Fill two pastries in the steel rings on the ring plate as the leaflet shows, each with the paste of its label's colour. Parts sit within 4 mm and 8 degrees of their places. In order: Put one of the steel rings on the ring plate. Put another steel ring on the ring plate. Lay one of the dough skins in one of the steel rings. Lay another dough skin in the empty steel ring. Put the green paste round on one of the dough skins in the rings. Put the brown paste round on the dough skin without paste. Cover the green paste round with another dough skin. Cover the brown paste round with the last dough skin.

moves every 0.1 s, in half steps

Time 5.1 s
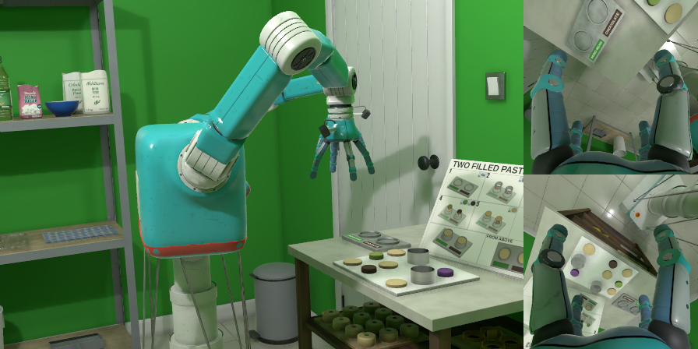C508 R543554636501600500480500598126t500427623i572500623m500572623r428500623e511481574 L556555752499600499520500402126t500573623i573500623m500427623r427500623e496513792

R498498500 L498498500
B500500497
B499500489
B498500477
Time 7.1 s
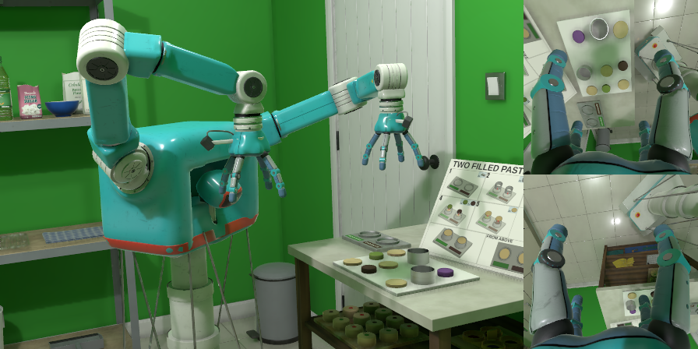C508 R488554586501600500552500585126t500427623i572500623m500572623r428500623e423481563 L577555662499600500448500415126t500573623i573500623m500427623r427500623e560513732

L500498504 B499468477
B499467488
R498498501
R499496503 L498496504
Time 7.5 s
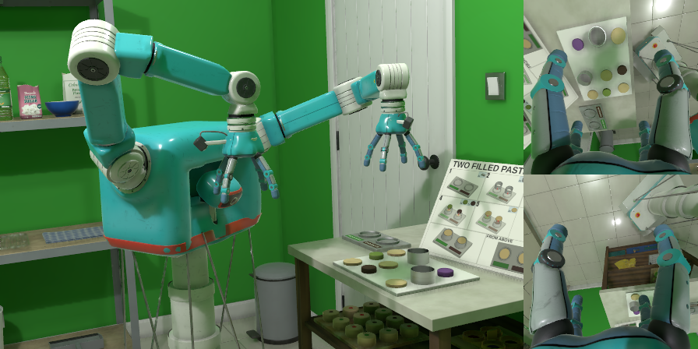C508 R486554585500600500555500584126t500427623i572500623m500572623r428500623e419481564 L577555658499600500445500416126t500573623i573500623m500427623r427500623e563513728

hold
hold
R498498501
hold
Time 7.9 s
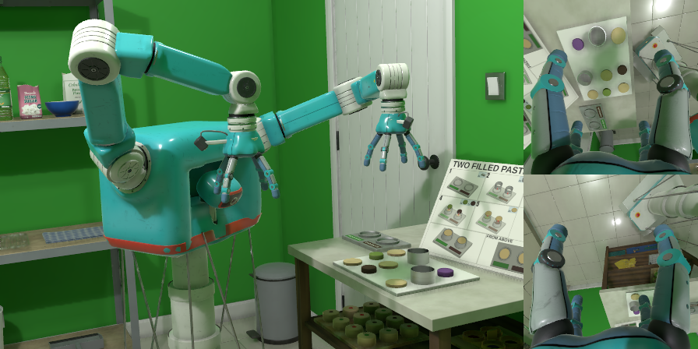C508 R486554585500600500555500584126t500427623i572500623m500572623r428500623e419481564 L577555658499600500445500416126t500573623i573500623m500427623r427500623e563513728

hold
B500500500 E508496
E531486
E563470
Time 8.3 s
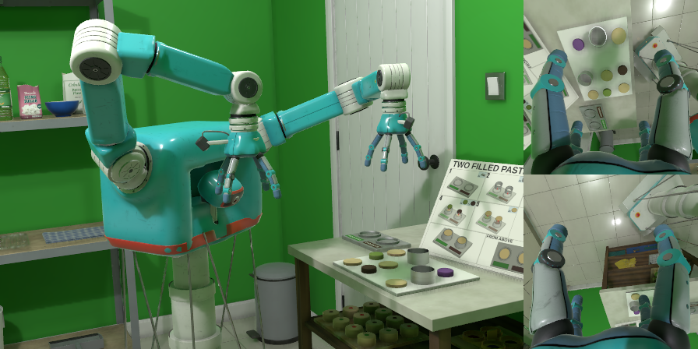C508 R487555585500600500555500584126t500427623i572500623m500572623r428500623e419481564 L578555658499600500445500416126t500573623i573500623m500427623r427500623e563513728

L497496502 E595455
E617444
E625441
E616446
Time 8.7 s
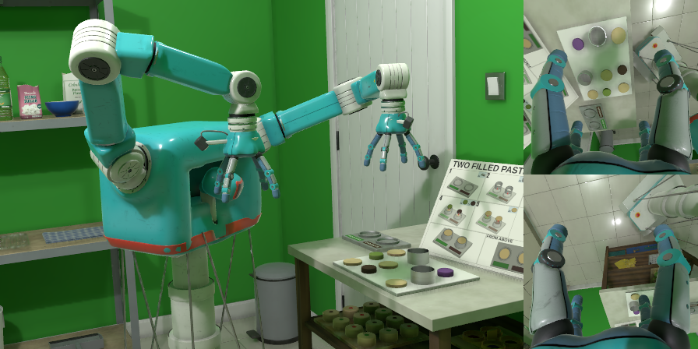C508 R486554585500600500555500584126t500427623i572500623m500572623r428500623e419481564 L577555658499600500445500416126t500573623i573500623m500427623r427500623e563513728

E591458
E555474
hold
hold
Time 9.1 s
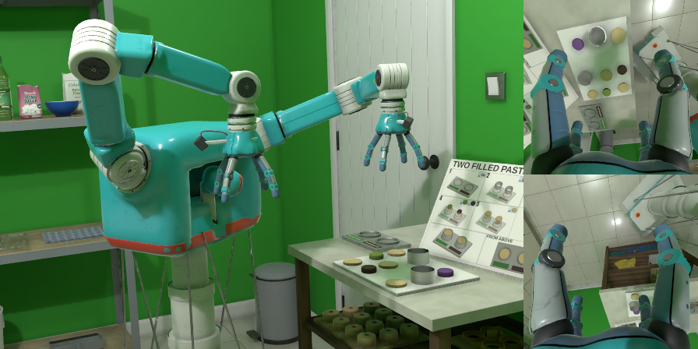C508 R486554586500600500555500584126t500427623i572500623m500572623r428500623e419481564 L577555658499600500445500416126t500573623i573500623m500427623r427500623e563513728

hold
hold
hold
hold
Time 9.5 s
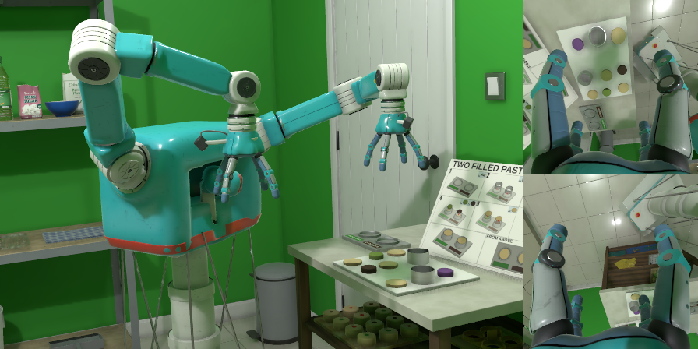C508 R486554586500600500555500584126t500427623i572500623m500572623r428500623e419481564 L577555658499600500445500416126t500573623i573500623m500427623r427500623e563513728

L502508498t500496500i496500500m500504500r504500500
L510520494t500488500i488500500m500512500r512500500
L515536489t500488500i488500500m500512500r512500500
L518546486t500490500i489500500m500511500r511500500
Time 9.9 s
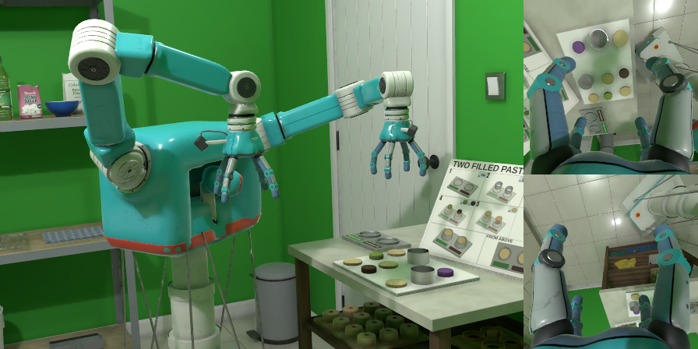C508 R486554586500600500555500584126t500427623i572500623m500572623r428500623e419481564 L580561656499600500445500416109t500561623i561500624m500439624r439500623e563515727

L518558484t500494500i489500500m500511500r511500500
L520566482t500495500i489500500m500511500r511500500
L522568482t500495500i489500500m500511500r511500500
L520568482t500494500i496500500m500504500r504500500
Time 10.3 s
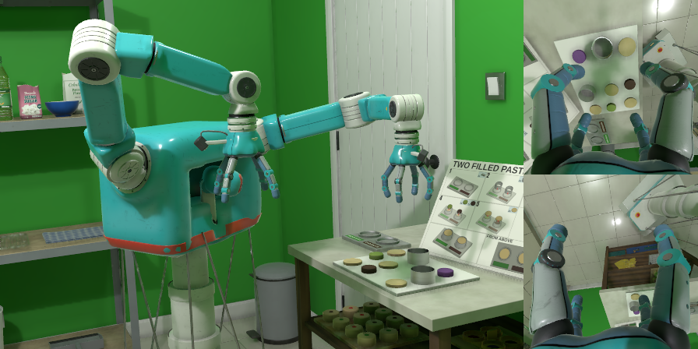C508 R486554585500600500555500584126t500427623i572500623m500572623r428500623e419481564 L584574653499600500445500416092t500555624i550500623m500450623r450500623e565523722

L518570482t500493500i496500500m500504500r504500500
L520570484t500492500i497500500m500503500r503500500
L518570486t500497500i489500499m500511499r511500499
L518570486t500501500i498500500m500502500r502500500
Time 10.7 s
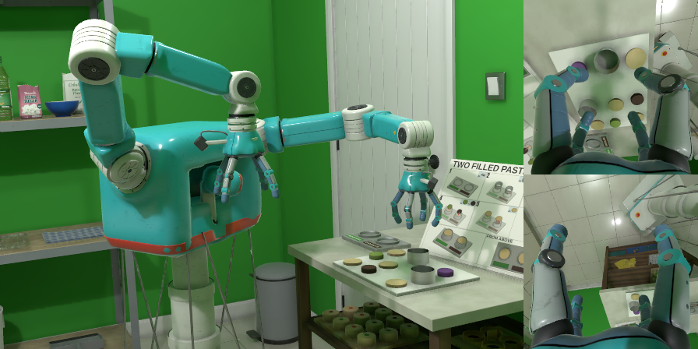C508 R486554585500600500555500584126t500427623i572500623m500572623r428500623e419481564 L589592648499600500445499416076t500547624i543500623m500457623r457500623e566532717

L515564487t500500499i497500500m500503500r503500500
L513556489t500497500i503500500m500497500r497500500
L508540494t500497500
L505524497
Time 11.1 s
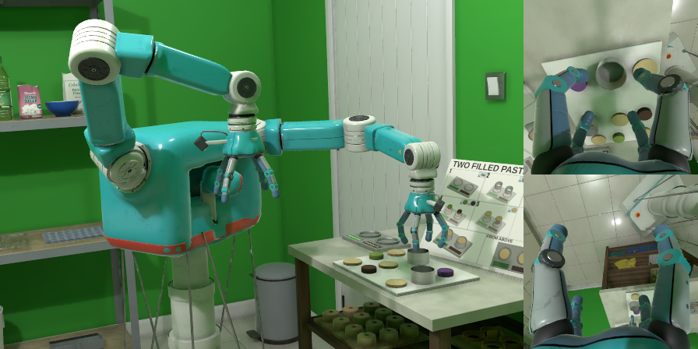C508 R486554585500600500555500584126t500427623i572500623m500572623r428500623e419481564 L591604646499600500445499416076t500545623i544500623m500456623r456500623e565539713

L502510498
hold
hold
hold
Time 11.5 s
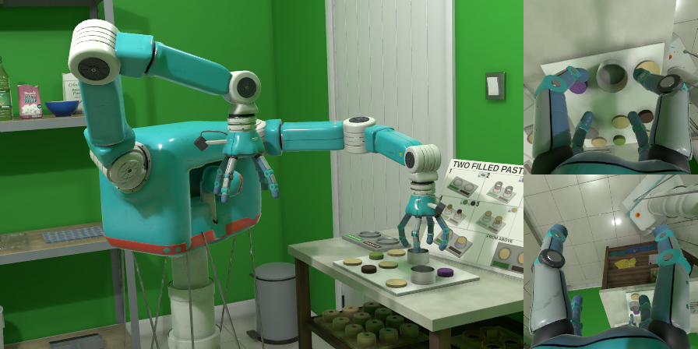C508 R486554585500600500555500584126t500427623i572500623m500572623r428500623e419481564 L592605646499600500445499416077t500545623i545500623m500455623r455500623e565540712

hold
hold
L498492502
hold
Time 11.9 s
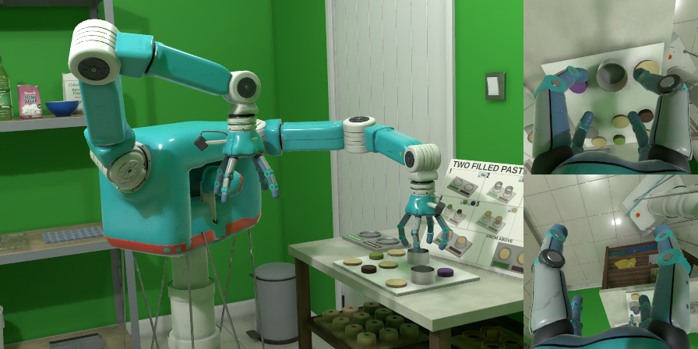C508 R486554585500600500555500584126t500427623i572500623m500572623r428500623e419481564 L592604646499600500445499416077t500545623i545500623m500455623r455500623e565540712

hold
hold
L498508502
L498520502
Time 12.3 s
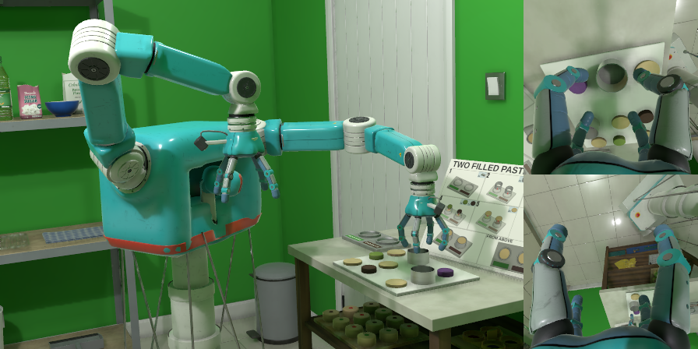C508 R486554585500600500555500584126t500427623i572500623m500572623r428500623e419481564 L592606646499600500445499416077t500545623i545500623m500455623r455500623e565540712

L498536502
L498548502
L498554502
L500552502
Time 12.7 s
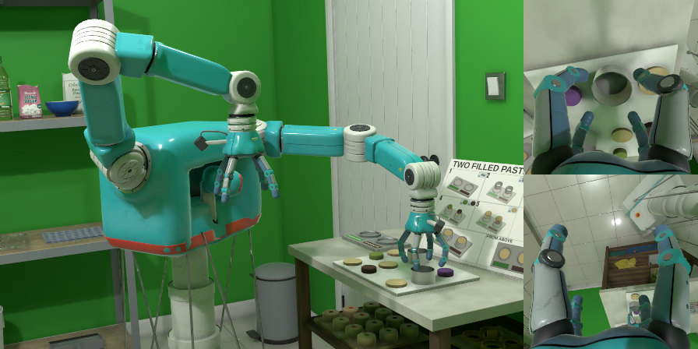C508 R486554585500600500555500584126t500427623i572500623m500572623r428500623e419481564 L591615646499600500445499416077t500545623i545500623m500455623r455500623e565546711

L500540500
L498524500
L498510502500500498500
hold
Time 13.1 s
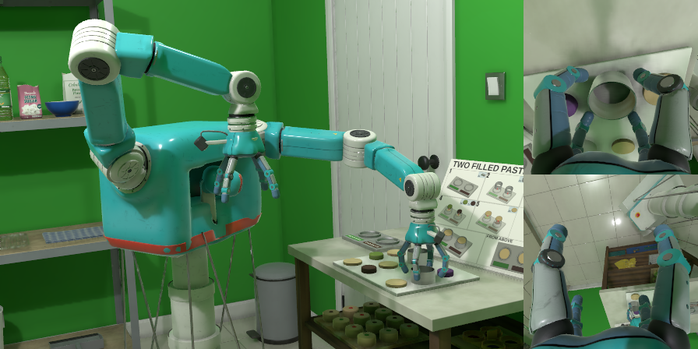C508 R486554585500600500555500584126t500427623i572500623m500572623r428500623e419481564 L591622646500600500445500416077t500545623i545500623m500455623r455500623e564549710

hold
L500496500
hold
Lt500496500i496500500m500504500r504500500
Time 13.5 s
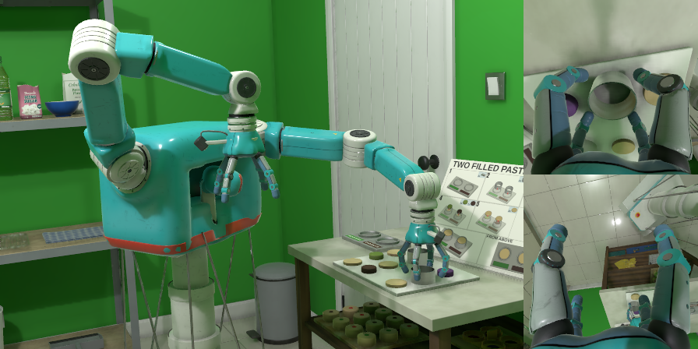C508 R486554585500600500555500584126t500427623i572500623m500572623r428500623e419481564 L591622646500600500445500416076t500545623i545500623m500455623r455500623e564549710

Lt500488500i488500500m500512500r512500500
Lt500488500i488500500m500512500r512500500
Lt500498500i496500500m500504500r504500500
Lt500495498i492500498m500508498r508500498
Lt500495498i493500498m500508498r508500498
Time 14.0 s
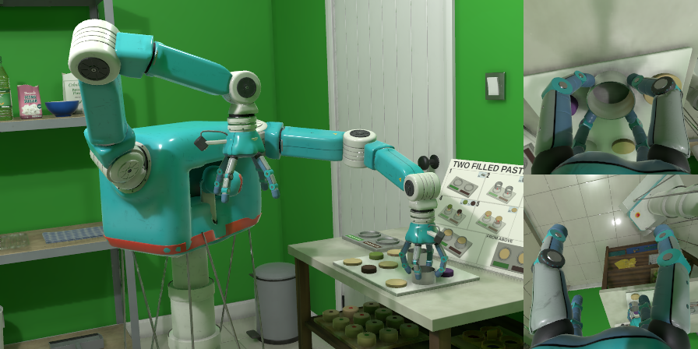C508 R486554585500600500555500584126t500427623i572500623m500572623r428500623e419481564 L591622646500600500445500416057t500536623i535500623m500465623r465500623e564549710

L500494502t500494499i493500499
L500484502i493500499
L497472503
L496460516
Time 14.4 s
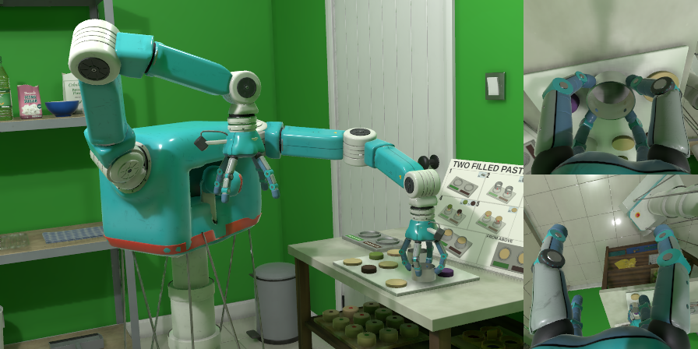C508 R486554585500600500555500584126t500427623i572500623m500572623r428500623e419481564 L591619646500600500445500416055t500534623i534500623m500466623r466500623e564548711

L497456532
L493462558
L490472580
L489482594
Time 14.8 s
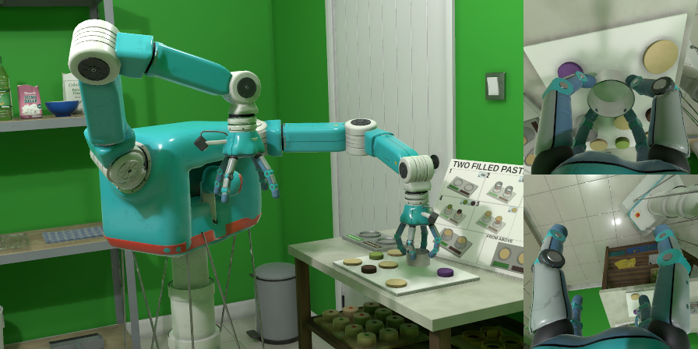C508 R486554585500600500555500584126t500427623i572500623m500572623r428500623e419481564 L590612658500600500445500416052t500533623i532500623m500468622r468500622e567542725

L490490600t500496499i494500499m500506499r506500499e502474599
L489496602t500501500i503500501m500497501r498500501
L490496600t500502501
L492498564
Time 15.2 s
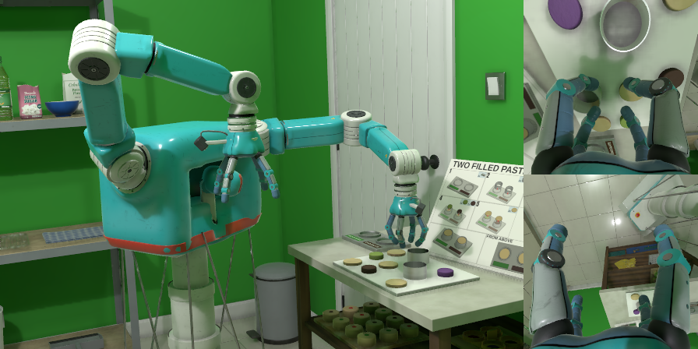C508 R486554585500600500555500584126t500427623i572500623m500572623r428500623e419481564 L588611680500600500445500416048t500531622i530500623m500470622r470500622e567537746

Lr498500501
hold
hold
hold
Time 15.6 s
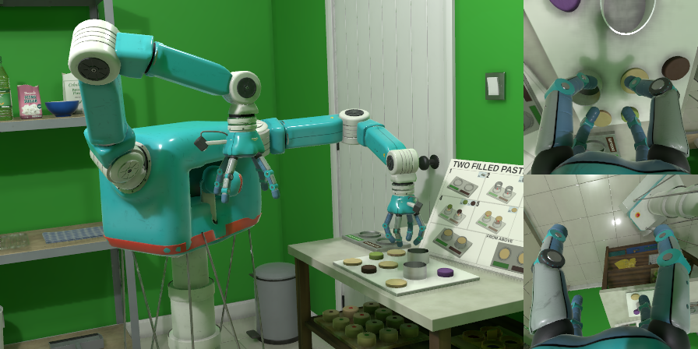C508 R486554585500600500555500584126t500427623i572500623m500572623r428500623e419481564 L588611682500600500445500416050t500532623i532500623m500468623r468500623e566537749

L500498490t500502500i502500500m500498500r498500500
L502500474t500510500i511500500m500490500r490500500
L501500457t500511500i512500500m500488500r488500500
L504502446t500509500
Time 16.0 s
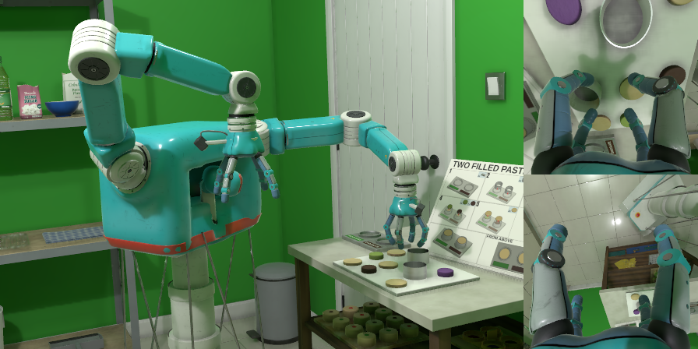C508 R486554585500600500555500584126t500427623i572500623m500572623r428500623e419481564 L588611677500600500445500416065t500540623i539500623m500461623r461500623e567538743

L505502440
L504502437
L504504437
L505506442
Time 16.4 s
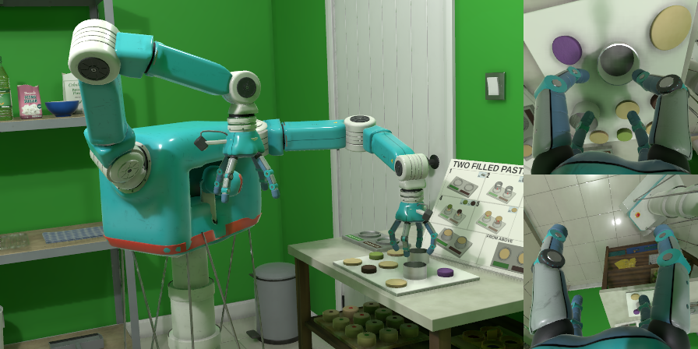C508 R486554585500600500555500584126t500427623i572500623m500572623r428500623e419481564 L590613663499600501445500416074t500544623i544500623m500456623r456500623e568541730

L504506456
L502504474
L500502490
hold
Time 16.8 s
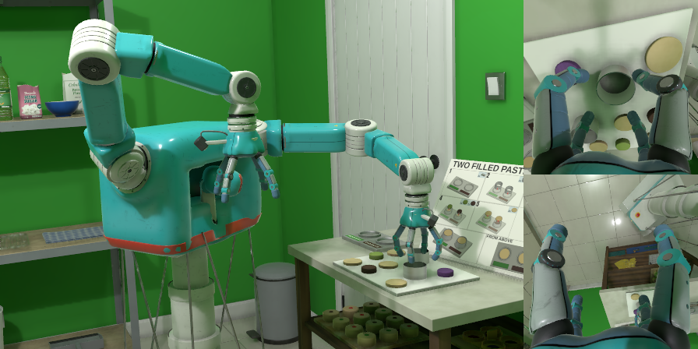C508 R486554585500600500555500584126t500427623i572500623m500572623r428500623e419481564 L591614656500600500445500416074t500544623i544500623m500456623r456500623e567543723

L498498502
hold
L498498502
L493508503
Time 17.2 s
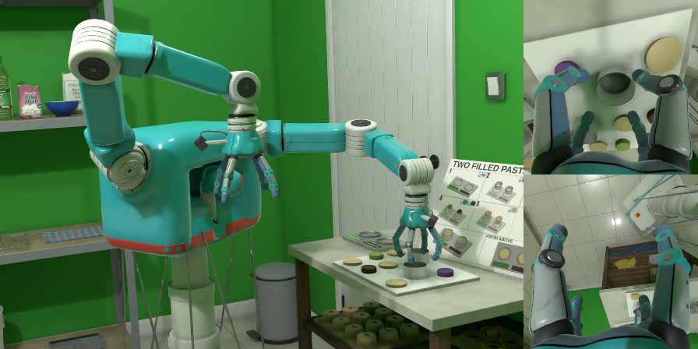C508 R486554585500600500555500584126t500427623i572500623m500572623r428500623e419481564 L590614656500600500445500416074t500544623i544500623m500456623r456500623e567543723

L489518504
L491524502
L496526501
L498520500
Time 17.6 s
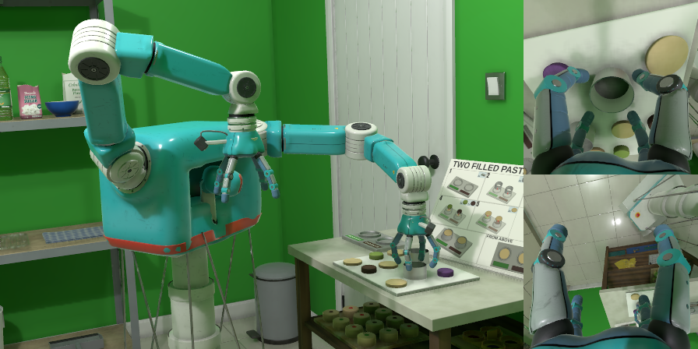C508 R486554585500600500555500584126t500427623i572500623m500572623r428500623e419481564 L589620657500600500445500416074t500544623i544500623m500456623r456500623e567546723

L498512502
L498504502
hold
hold
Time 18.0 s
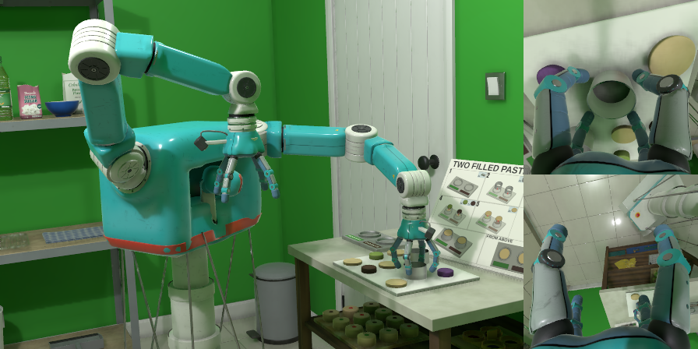C508 R486554586500600500555500584126t500427623i572500623m500572623r428500623e419481564 L589622657500600500445500416074t500544623i544500623m500456623r456500623e567547722

Lt500492500i492500500m500508500r508500500
Lt500498500i498500500m500502500r502500500
Lt500495499i492500499m500508500r508500499
Lt500495500i495500500m500504500r505500500
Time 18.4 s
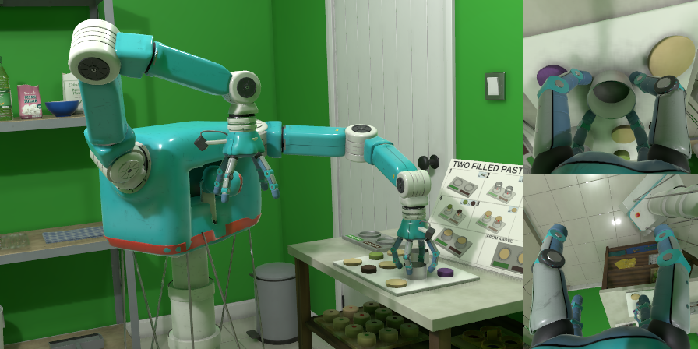C508 R486554585500600500555500584126t500427623i572500623m500572623r428500623e419481564 L589622657500600500445500416066t500540623i539500623m500460623r461500623e567547722

L500498500t500495500m500505500r505500500
Lt500496500i496500500m500504500r505500500
Lt500496500i496500500m500504500
Lt500498500
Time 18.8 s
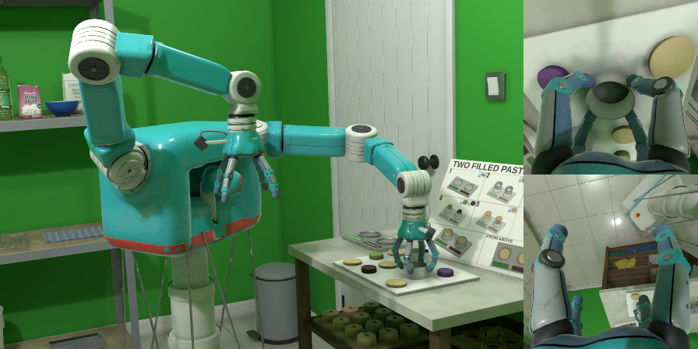C508 R486554585500600500555500584126t500427623i572500623m500572623r428500623e419481564 L589622657500600500445500416057t500535623i535500623m500465623r465500623e567547722

Lt500495499i494500499m500506499r507500499
hold
L498490502t500496499
L498478502
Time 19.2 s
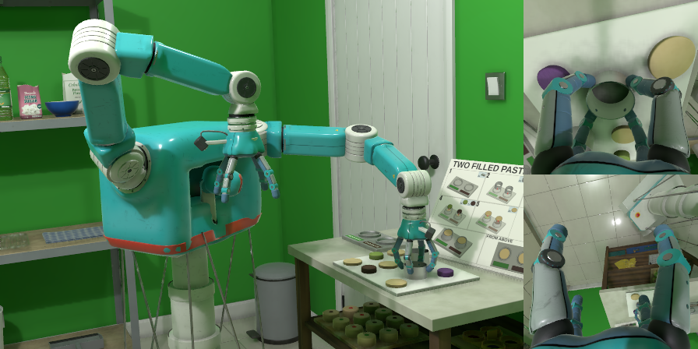C508 R486554585500600500555500584126t500427623i572500623m500572623r428500623e419481564 L589622657500600500445500416055t500534623i534500623m500465623r466500623e567547722

L498466510
L497458524
L496460546
L494468570
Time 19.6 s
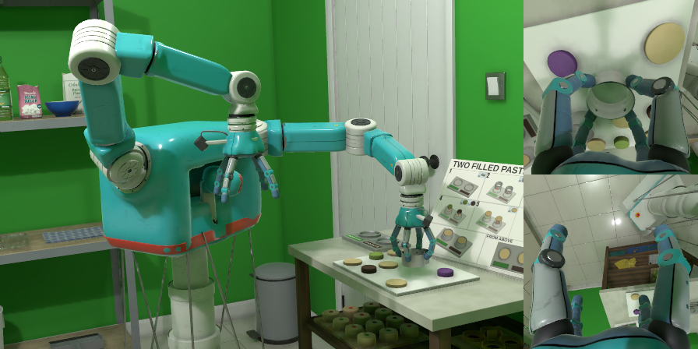C508 R486554585500600500555500584126t500427623i572500623m500572623r428500623e419481564 L588615660500600500445500416055t500534623i534500623m500465623r466500623e568542729

L492478588
L490486598
L489492602500500500500
L491496603
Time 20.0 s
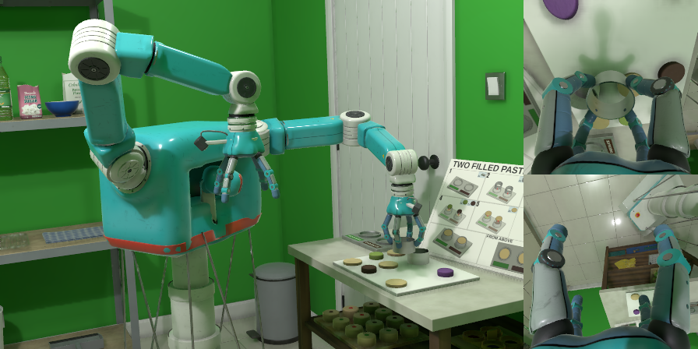C508 R486554586500600500555500584126t500427623i572500623m500572623r428500623e419481564 L587611683500600500445500416055t500534623i534500623m500465623r466500623e566537749

L491498605e474480586
Re500500500 L491498605e467476585
L491498603e461474583
L489500602
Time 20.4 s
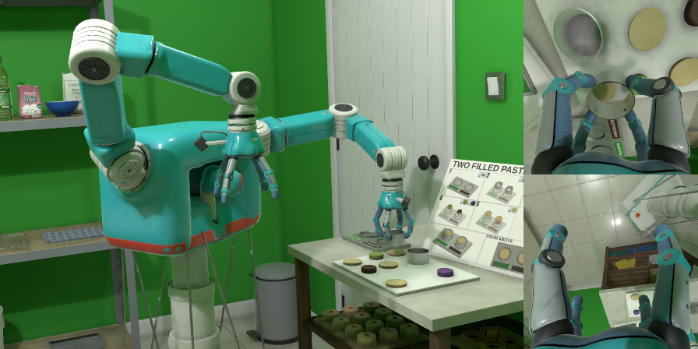C508 R486555586500600500555500584126t500427623i572500623m500572623r428500623e419481564 L585611706500600500445500416055t500534623i534500623m500465623r466500623e559533769

L491496603
L491500605
L491498605
L489498604
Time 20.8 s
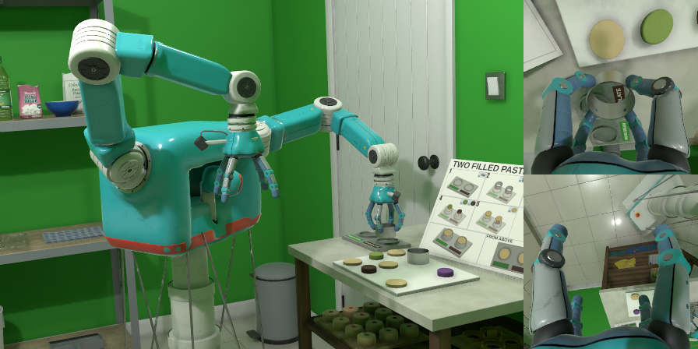C508 R486554586500600500555500584126t500427623i572500623m500572623r428500623e419481564 L584611725500600500445500416055t500534623i534500623m500465623r466500623e548528784

L491498605
L491498603
L492500601
L490502598
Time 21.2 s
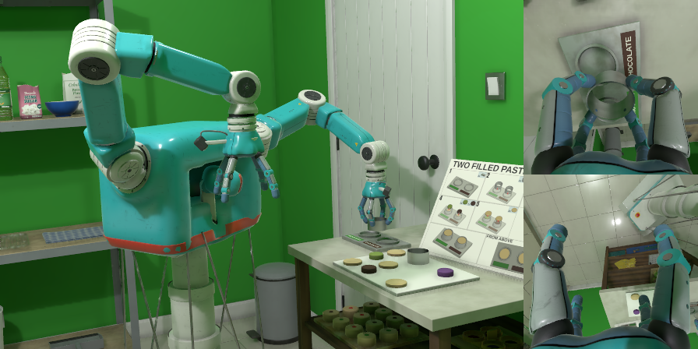C508 R486554586500600500555500584126t500427623i572500623m500572623r428500623e419481564 L582612751500600500445500416055t500534623i534500623m500465623r466500623e535522794

L492504590
L494508574
L496510554
L497512532
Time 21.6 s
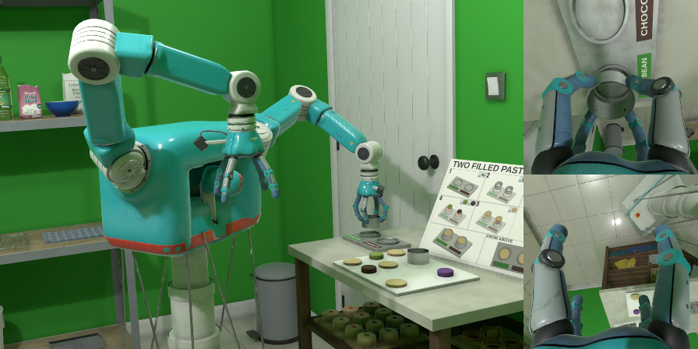C508 R486554586500600500555500584126t500427623i572500623m500572623r428500623e419481564 L580614767500600500445500416055t500534623i534500623m500465623r466500623e529519798

L499508514
L499504506
hold
hold
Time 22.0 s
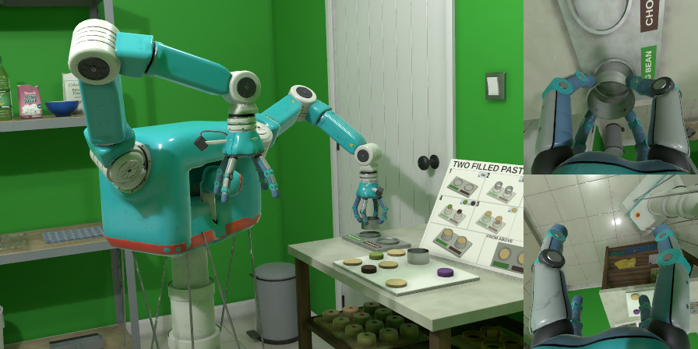C508 R486554586500600500555500584126t500427623i572500623m500572623r428500623e419481564 L580615769500600500445500416055t500534623i534500623m500465623r466500623e529519798

hold
hold
hold
L500498498
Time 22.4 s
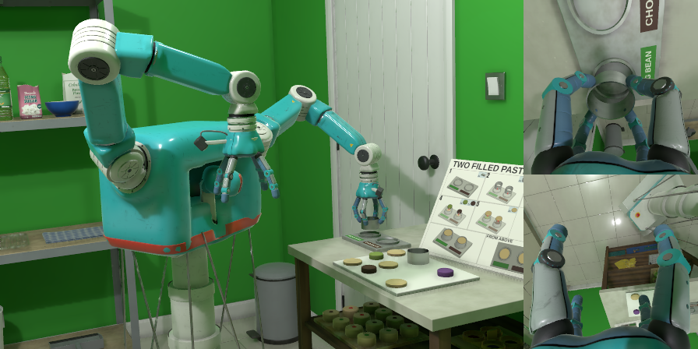C508 R486554586500600500555500584126t500427623i572500623m500572623r428500623e419481564 L580615769500600500445500416055t500534623i534500623m500465623r466500623e529519798

hold
hold
hold
L495504497
